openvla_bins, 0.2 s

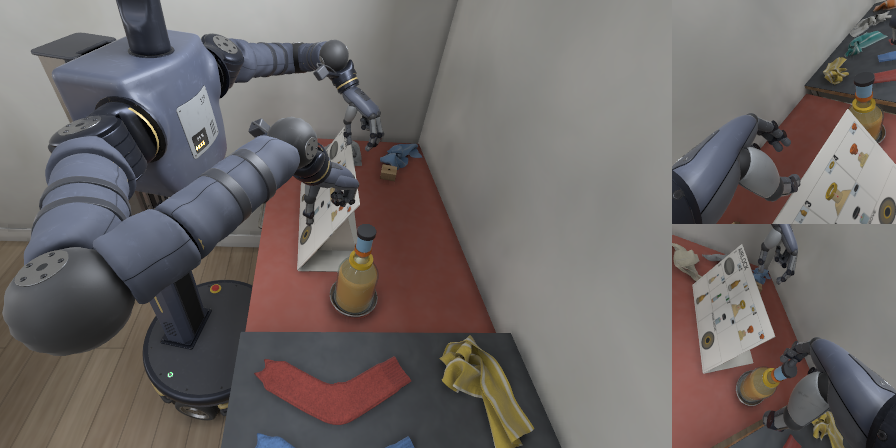R -20 -31 695, -8 72 69, 67 -47 57, 74, tips 15 2 124, 24 91 126, 7 91 126, -10 40 66, -21 39 59. L 63 -218 926, -10 84 54, -89 -31 32, 42, tips 15 -18 124, 23 -75 126, 6 -75 125, -10 -40 66, -21 -39 59. Base. Camera 1572, 8 -72 -69

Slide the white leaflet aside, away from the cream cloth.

128 128 128 128 128 128 196 128 128 128 128 128 128 128 128 128 128 128 128 128 128 128 129 127 134 138 109 123 112 128 128 128 128 128 128 128 128 128 128 128 128 128 128 128 128 128 128
